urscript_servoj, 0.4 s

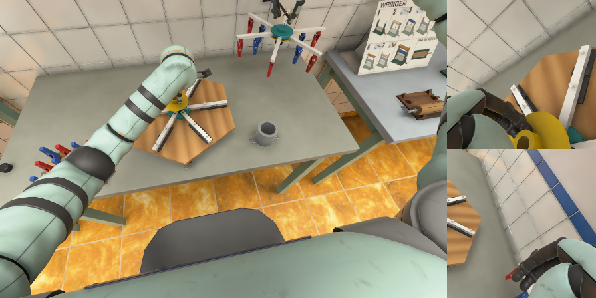R joints 78 69 -47 85 117 -86 24, 580 -266 352, 0 0 -100, 82 57 0, 26, tips 13 20 105, 18 59 105, 3 59 105. L joints 57 11 -38 83 55 -135 124, 561 52 141, 0 0 -100, -86 -51 0, 22, tips 13 -22 104, 18 -56 105, 3 -58 105. Torso joints 277. Base. Camera 108 -15 587, 46 -10 -88, -19 -98 2
servoj([1.3636, 1.2008, -0.8138, 1.4802, 2.0470, -1.5037, 0.4213]) # right
rq_move(173) # right
set_thumb([0.013, 0.020, 0.105]) # right
set_index([0.018, 0.059, 0.105]) # right
set_middle([0.003, 0.059, 0.105]) # right
servoj([1.0008, 0.1951, -0.6576, 1.4562, 0.9663, -2.3538, 2.1718]) # left
rq_move(187) # left
set_thumb([0.013, -0.022, 0.104]) # left
set_index([0.018, -0.056, 0.105]) # left
set_middle([0.003, -0.058, 0.105]) # left
set_torso([0.277])
set_base([0.000, 0.000, 0.0000])

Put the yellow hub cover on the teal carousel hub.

servoj([1.0017, 0.1979, -0.6814, 1.4288, 0.9406, -2.2995, 2.1560]) # left
rq_move(234) # left
set_thumb([0.013, -0.033, 0.102]) # left
set_index([0.017, -0.050, 0.103]) # left
set_middle([0.004, -0.053, 0.103]) # left
set_base([0.000, 0.000, -0.0002])
